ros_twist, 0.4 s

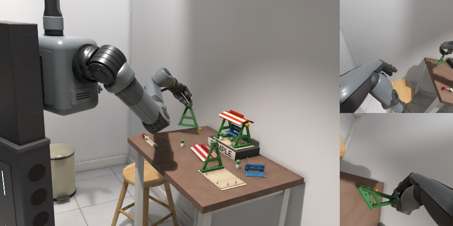R 697 -153 158, 29 -59 -76, 92 39 5, 1, tips 16 38 123, 24 56 125, 6 56 124, -13 42 57. L 468 303 184, 5 -64 -77, -100 -9 1, 96, tips 17 13 122, 29 -106 123, 6 -107 125, -18 -107 121. Base. Camera -624 -963 579, 79 55 -29, 58 -81 5

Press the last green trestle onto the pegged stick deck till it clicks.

right_twist: {linear: {x: -0.103, y: -0.138, z: 0.145}, angular: {x: 0.06, y: -0.15, z: 0.57}}
right_gripper: {position: 0.000}
right_thumb: {thumb_x: 0.000, thumb_y: 0.000, thumb_z: 0.000}
right_index: {index_x: 0.000, index_y: 0.000, index_z: 0.000}
right_middle: {middle_x: 0.000, middle_y: 0.000, middle_z: 0.000}
right_ring: {ring_x: 0.000, ring_y: 0.000, ring_z: 0.000}
left_twist: {linear: {x: 0.000, y: 0.000, z: 0.000}, angular: {x: 0.00, y: 0.00, z: 0.00}}
left_gripper: {position: 0.096}
left_thumb: {thumb_x: 0.000, thumb_y: 0.000, thumb_z: 0.000}
left_index: {index_x: 0.000, index_y: 0.000, index_z: 0.000}
left_middle: {middle_x: 0.000, middle_y: 0.000, middle_z: 0.000}
left_ring: {ring_x: 0.000, ring_y: 0.000, ring_z: 0.000}
cmd_vel: {linear: {x: 0.000, y: 0.000}, angular: {z: 0.000}}
